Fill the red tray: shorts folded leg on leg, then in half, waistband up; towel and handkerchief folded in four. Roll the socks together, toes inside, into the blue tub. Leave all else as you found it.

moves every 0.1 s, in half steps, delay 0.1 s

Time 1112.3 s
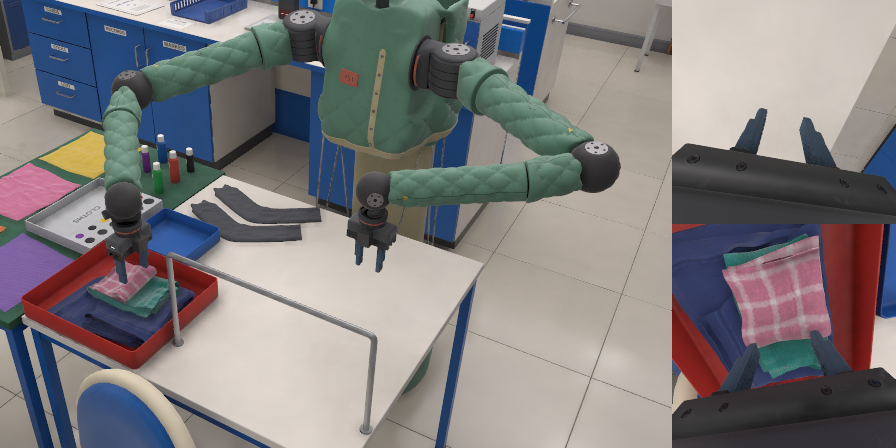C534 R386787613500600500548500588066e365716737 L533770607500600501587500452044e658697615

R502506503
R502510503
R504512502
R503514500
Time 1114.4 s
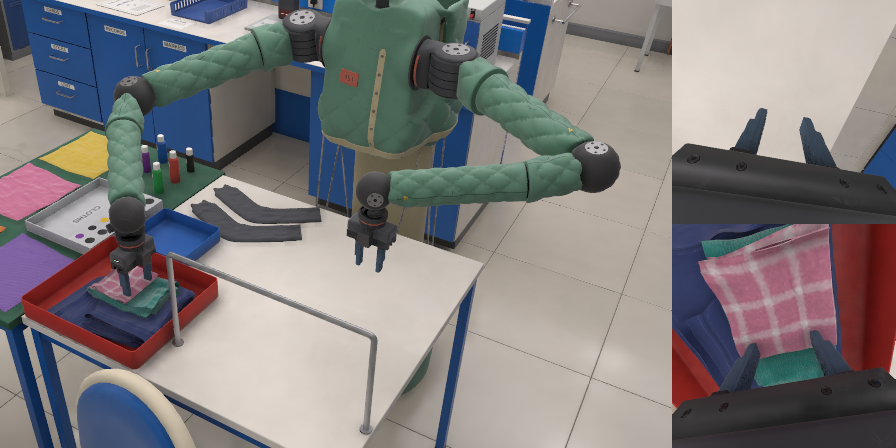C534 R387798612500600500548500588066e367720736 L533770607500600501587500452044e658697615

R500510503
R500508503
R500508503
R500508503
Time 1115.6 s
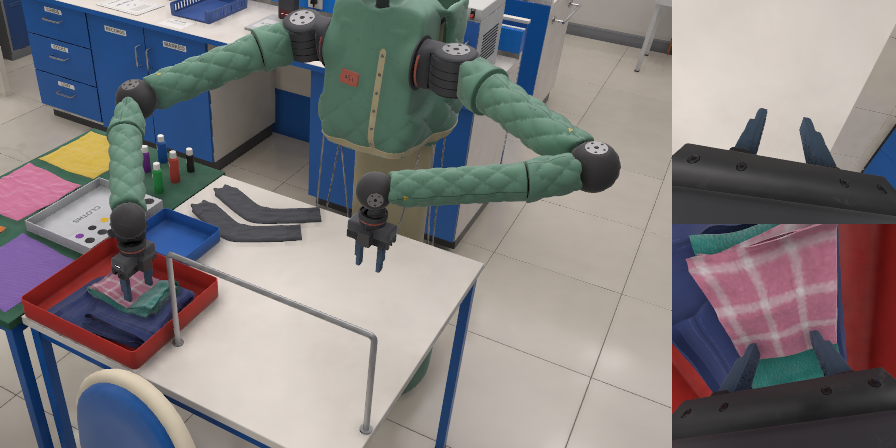C534 R387801612500600500548500588066e367722736 L533771607500600501587500452044e658697615

hold
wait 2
R500488503
R500476503
R498462501
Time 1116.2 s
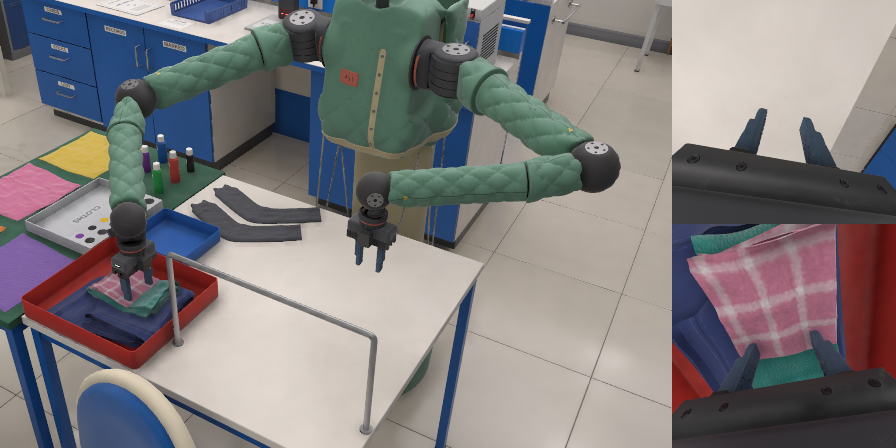C534 R387799612500600500548500588066e367721736 L533770607500600501587500452044e658697615

R500450503
R500440503
R501436504
R500436507500506500500e498474491
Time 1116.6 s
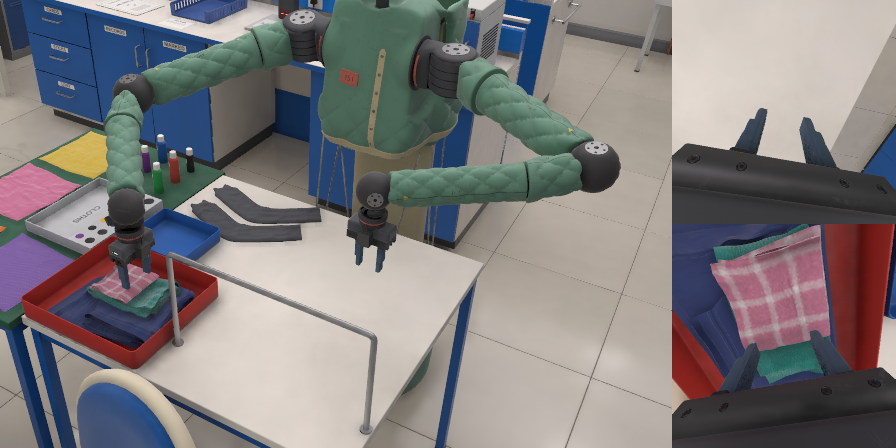C534 R387786612500600500549500587066e365717737 L533770607500600501587500452044e658697615

R502440516500514500500
R501442532500520500500
R501444549500520500500
R502450560500522500500
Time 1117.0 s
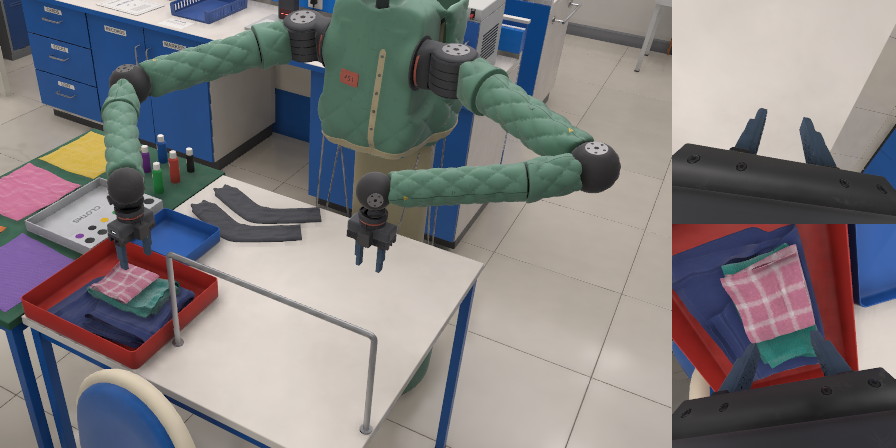C534 R387776618499600500559500581066e362711743 L533771607500600501587500451044e658697615

R503456565500522500500
R503464565500522500500
R504474562499522498500
R505480561500524497500e487492540
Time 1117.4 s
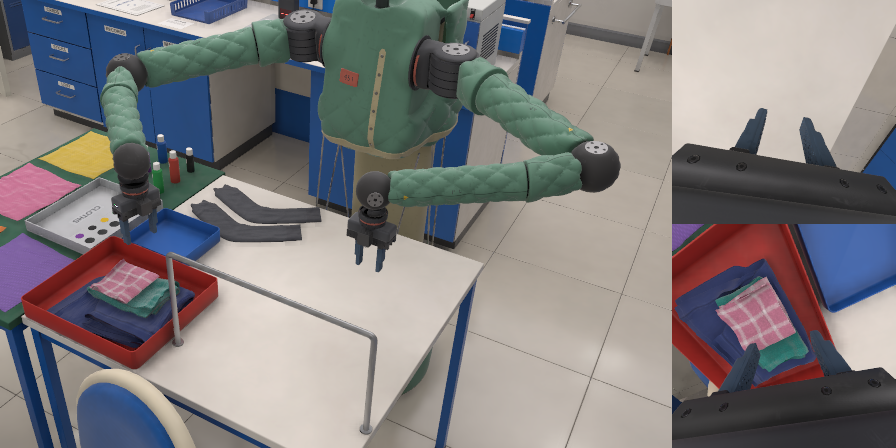C534 R388768632499600499571501570066e357709755 L533770607500600501587500452044e658697615

R505482561502526499500
R505484564500526500500
R507488567500524500500
R507488570502526499500
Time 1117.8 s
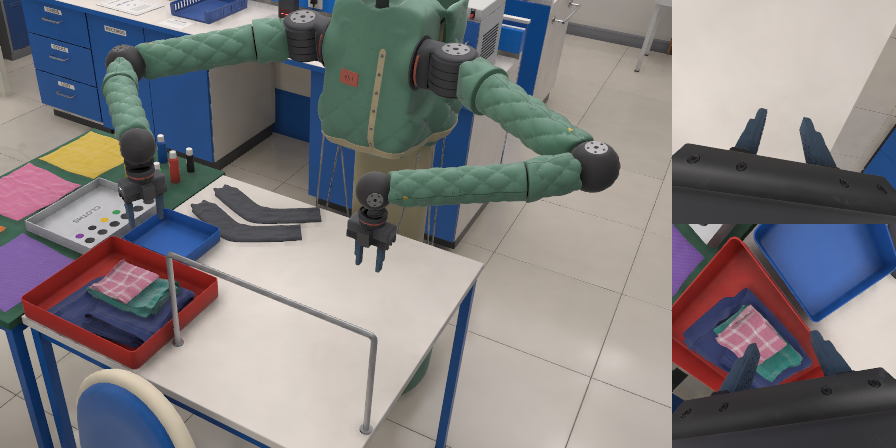C534 R390766645499600499583501555066e354707767 L533770607500600501587500452044e658697615

R507488570502526499500
R506492562500522500500
R508494554500518500500
R507496542500514500500
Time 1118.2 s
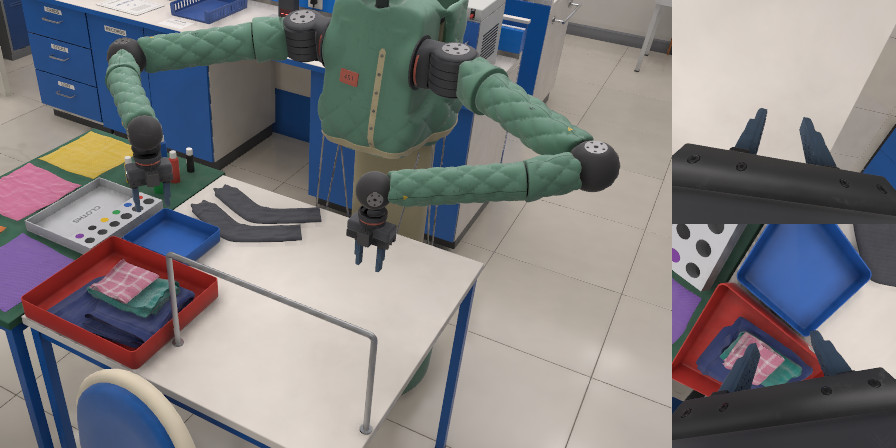C534 R391764659499600499592501539066e352707779 L533770607500600501587500452044e658697615

R503498530502510499500
R503498518
R502498506500502500500
Re500496487
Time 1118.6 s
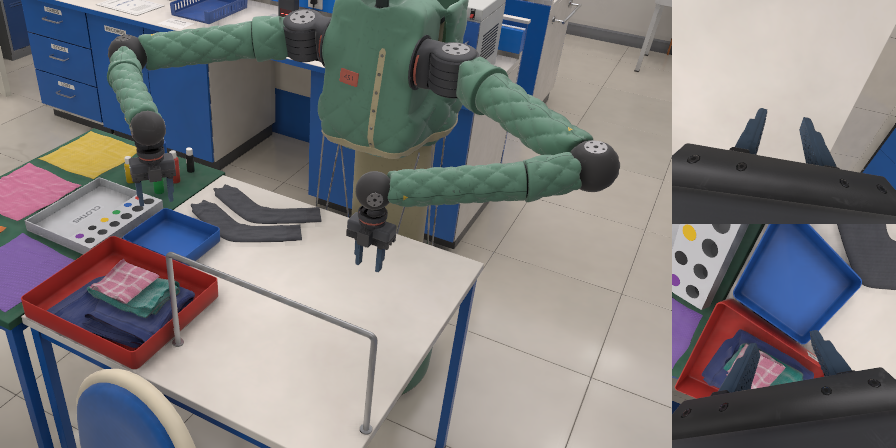C534 R392764662500600500593500536066e352707783 L533770607500600501587500452044e658697615

R501496502
hold
hold
hold
B496498500
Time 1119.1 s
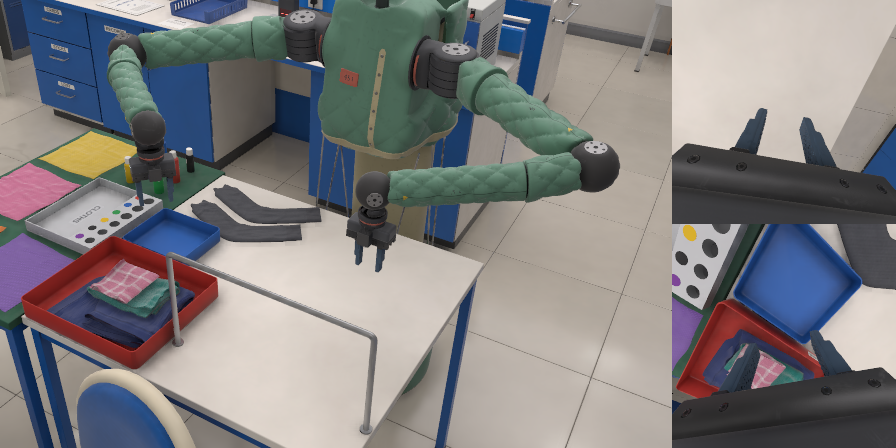C534 R392764662500600500593500536066e352705783 L533770607500600501587500452044e658697615

B486494500
B471488500
B459483500
B453481499
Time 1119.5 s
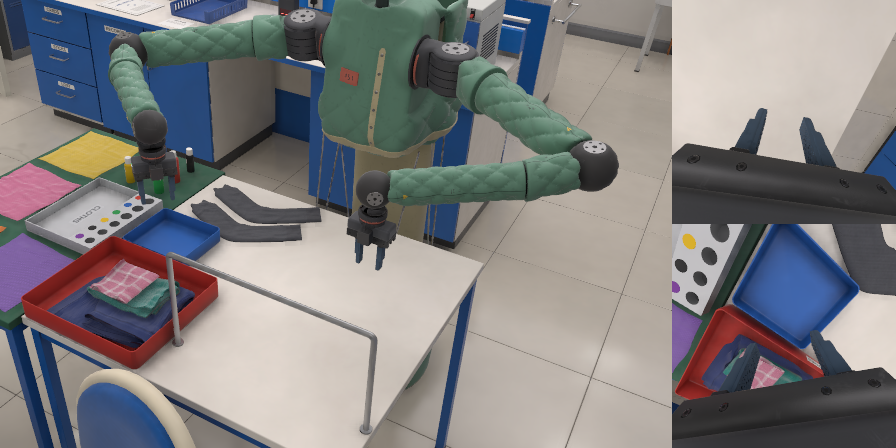C534 R393765670500600500593500536066e353705795 L534771615500600501587500452044e660697627

B452481499
B457482500
B469487500
B484493499
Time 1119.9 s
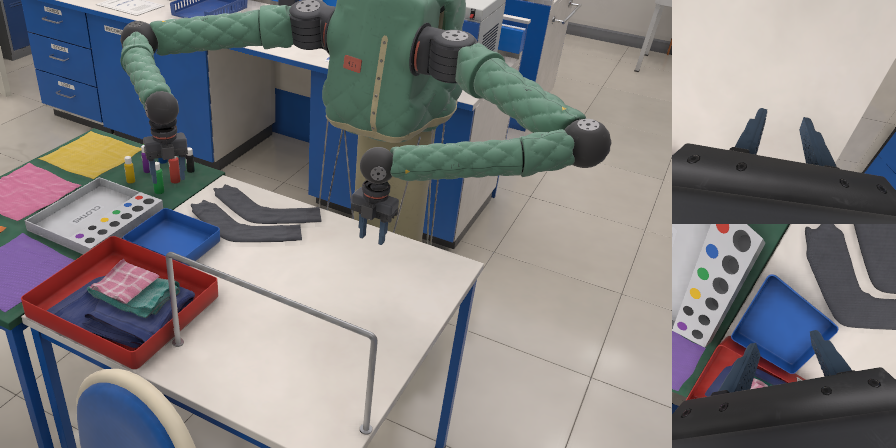C534 R395763694500600499593501536066e355706813 L536769639500600500587500451044e661697646

hold
hold
hold
hold
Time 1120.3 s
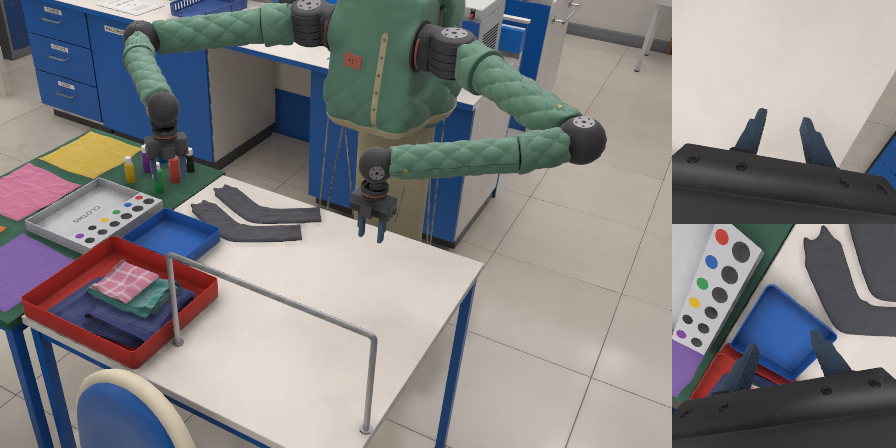C534 R394765693500600500593500536066e355706814 L535772637500600501587500451044e660697647

hold
hold
hold
hold
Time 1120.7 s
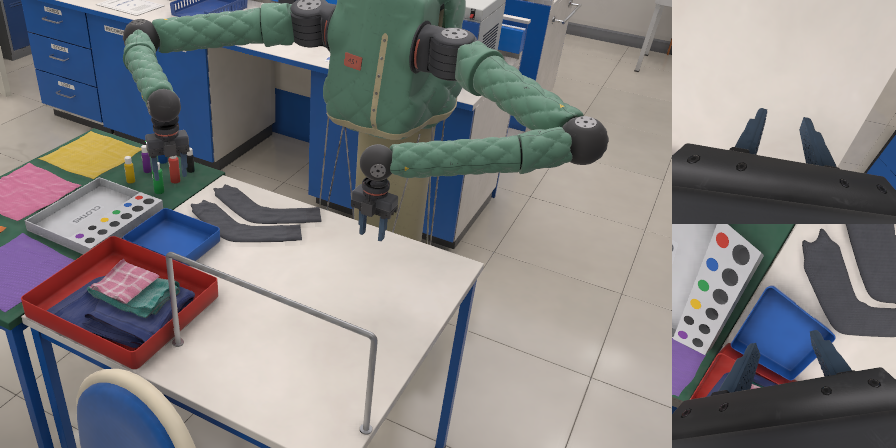C534 R395764695500600499593501536066e355705815 L536770639500600500587500451044e661697647

hold
R504498509500504500500 L491498512500498500500
R510496520500510500497 L481496524498494501500
R513498530499518498500 L466498538500492503500
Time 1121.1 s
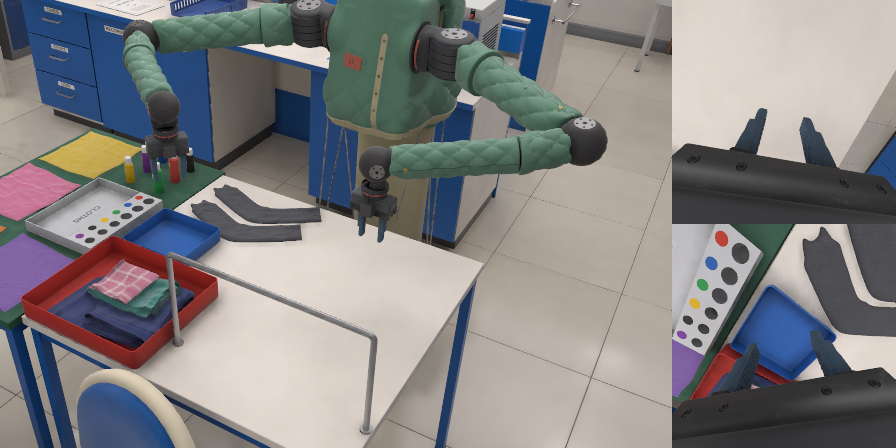C534 R395764695500600500594500534066e355705816 L534771640500600501588500452044e659697646

R517500537499524498497 L455500546501488502500
R519506543499530498500 L445504556501486502500
R522510546499534496500 L438508561500484503500e430514470
R523514548499534496500 L436512565501482504500e426514470
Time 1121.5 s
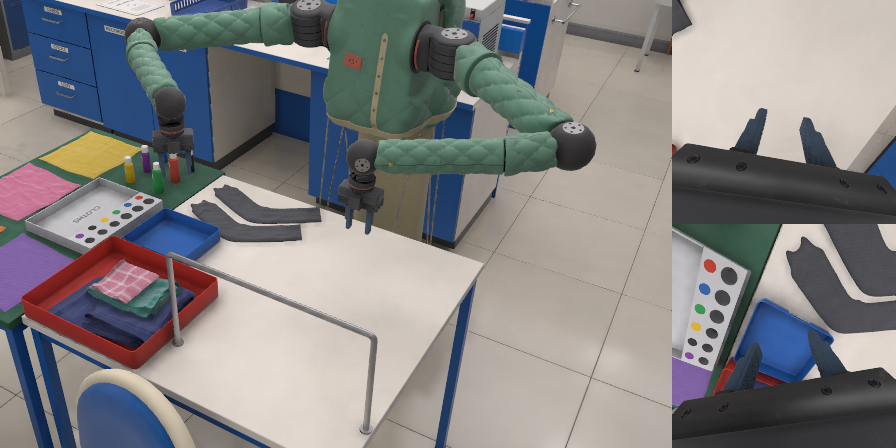C534 R399765703501600499599499515060e355706824 L524771650499600501592501461044e648700641

R519516546499534496495 L439512562501482504500
R521520545500536497500 L444516562500484503500
R521522542499536498497 L446518558500484503500
R520526537499536498500 L448524558501482504500
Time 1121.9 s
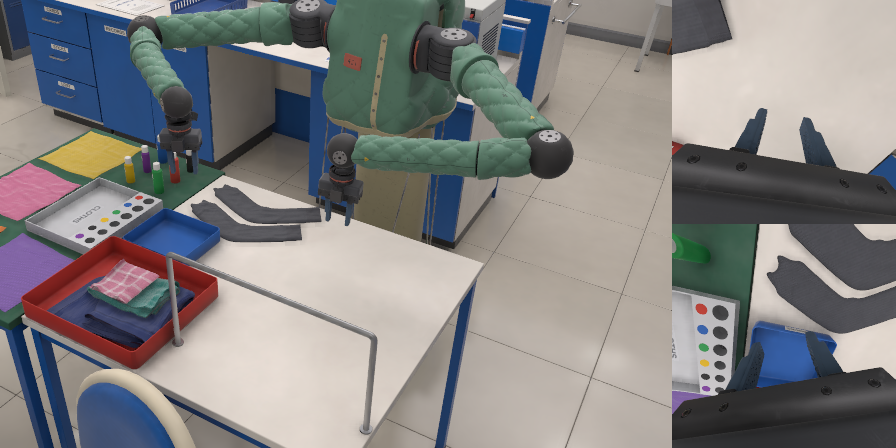C534 R403771714503600497599497485052e355707832 L509776665496600500597504474044e633705636

R517526537499536496500e502504523 L451524554501482504500e432528486
R518530534499536496500e503504520 L453526555501482504500e432528488
R515532531498534497495 L457528552501482504500e434530492
R514536529499534498500 L458530551501482504500
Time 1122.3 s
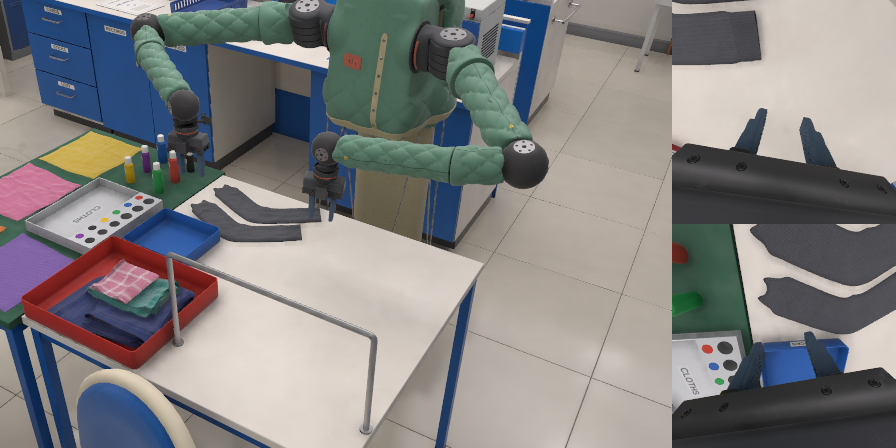C534 R406777720505600496593494463047e356708839 L500781675494600500599506486044e620710634

R513536528500536497497 L460530550500484503500
R512536523499536496500 L463532547500484503500
R511540522498534497500 L465534546501482504500
R511548522499530498500 L468542544502484503500
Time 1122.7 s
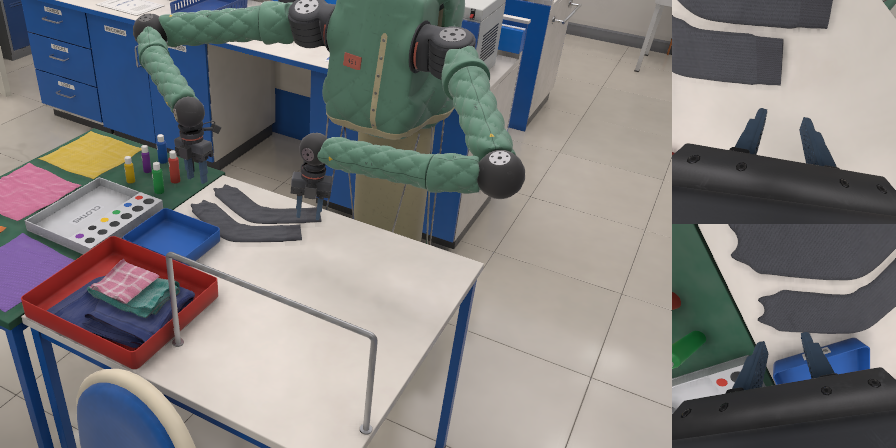C534 R408785725506600494580492440044e357710844 L491788685492600499600508498044e608719634

R510556520502526499500 L469548543501488502500
R508560514502522499500 L476550535500490500500e453540507
R506558511502518499500 L483548530500490500500e460532507
R503546508500514500500 L488538521
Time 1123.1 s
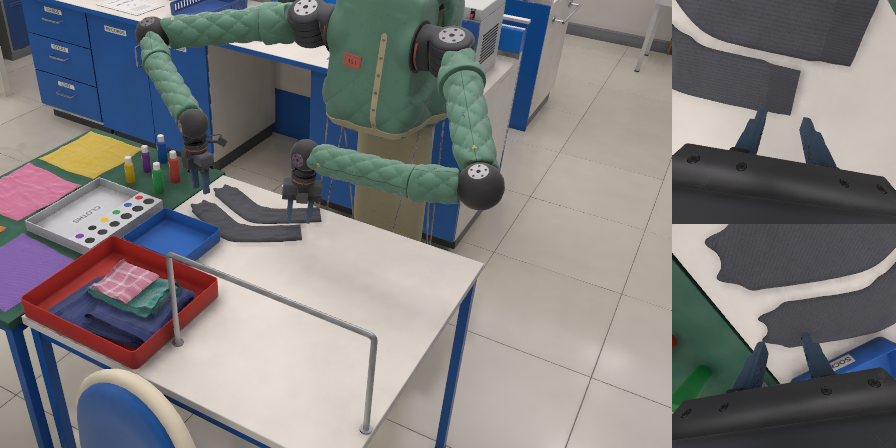C534 R410798729506600493567491426044e358714845 L485799694492600499599508508044e598727635

R504530505500508500500 L494526515501496502500
R504512502500504500500 L499512508
R504500502
hold
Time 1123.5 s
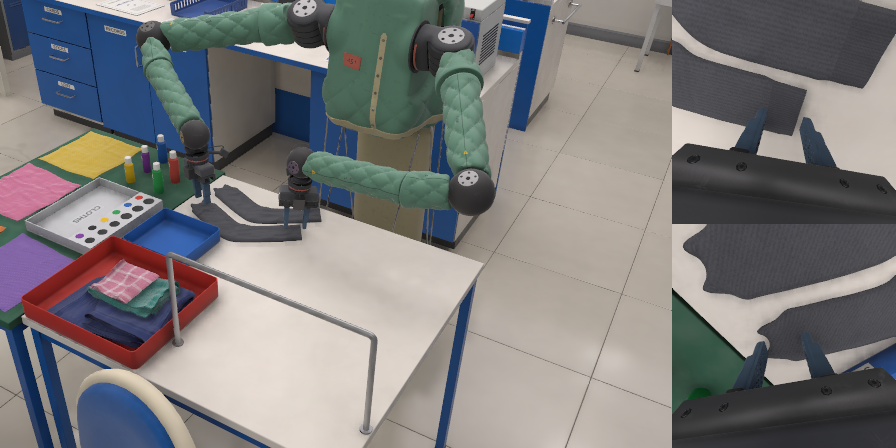C534 R410804729506600493563491423044e358716845 L483804696491600500599509511044e597730636

hold
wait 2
L503498500
L506498501
hold
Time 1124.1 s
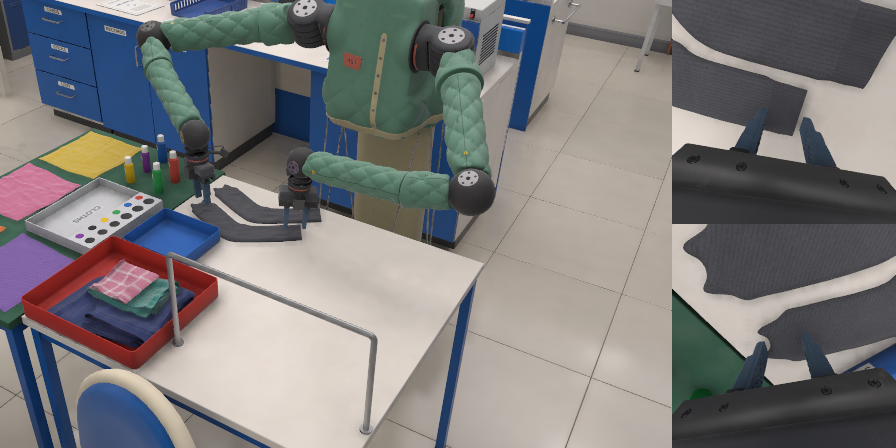C534 R410804730506600493563491423044e358716845 L483804696491600500599509511044e597730636

hold
hold
R501502502 L501502502
R501506502 L500506500
